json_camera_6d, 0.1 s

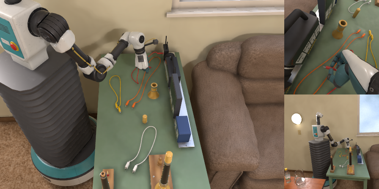R 37 -166 1612, 27 24 93, -2 97 -25, 0, tips 17 34 107, 19 55 108, 7 45 63, -10 43 56, -22 42 51. Base. Camera 1922, 1 -65 -76
{"arm": {"position": [0.037, -0.166, 1.612], "rotation": [0.963, -0.051, -0.265, -0.016, 0.969, -0.246], "gripper": 0.000, "thumb": [0.017, 0.034, 0.107], "index": [0.019, 0.055, 0.108], "middle": [0.007, 0.045, 0.063], "ring": [-0.010, 0.043, 0.056], "little": [-0.022, 0.042, 0.051]}, "base": [0.000, 0.000, 0.000]}

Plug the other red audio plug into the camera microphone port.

{"arm": {"position": [0.037, -0.168, 1.614], "rotation": [0.962, -0.054, -0.269, -0.017, 0.967, -0.254], "gripper": 0.000, "thumb": [0.018, 0.040, 0.104], "index": [0.020, 0.049, 0.105], "middle": [0.007, 0.045, 0.063], "ring": [-0.010, 0.043, 0.056], "little": [-0.022, 0.042, 0.051]}, "base": [0.000, 0.000, 0.000]}
